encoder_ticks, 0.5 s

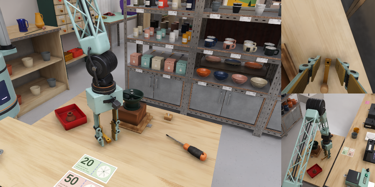R joints -6 54 109 0 17 33, 756 75 825, 0 0 -100, -46 -89 0, 50. Torso joints 226. Base. Camera 1168 -457 1417, -38 78 -49, 89 45 2
1981,2660,3293,2045,2238,2428,50,226,0,0,2048

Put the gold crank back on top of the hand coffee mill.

1981,2660,3294,2045,2238,2428,2,226,0,0,2048
